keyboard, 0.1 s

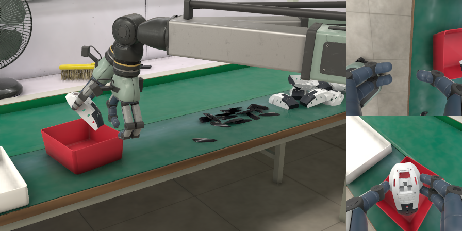R -247 382 1105, -65 75 13, 16 -3 99, 50, tips 0 -34 145, 12 35 146, -12 33 146. L -125 406 943, -14 99 6, -51 -12 85, 38, tips 0 28 129, 12 -27 131, -12 -27 131. Camera 1306, 0 36 93, 100 1 0

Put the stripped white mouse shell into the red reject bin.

R> a1 x15 L> a4 r2 s6 q1
